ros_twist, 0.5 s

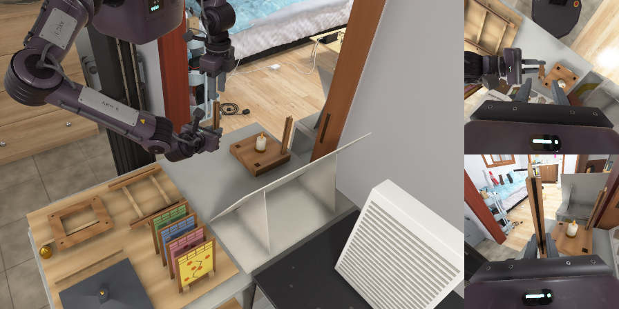R 394 -109 151, -2 94 -34, 100 2 0, 15. L 394 -109 292, 0 0 -100, -2 100 0, 41. Base. Camera 826 -838 814, -34 66 -67, 87 49 4

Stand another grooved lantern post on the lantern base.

right_twist: {linear: {x: 0.000, y: 0.000, z: 0.000}, angular: {x: 0.00, y: 0.00, z: 0.00}}
right_gripper: {position: 0.000}
left_twist: {linear: {x: -0.001, y: 0.000, z: -0.091}, angular: {x: 0.00, y: 0.00, z: 0.00}}
left_gripper: {position: 0.001}
cmd_vel: {linear: {x: 0.000, y: 0.000}, angular: {z: 0.000}}
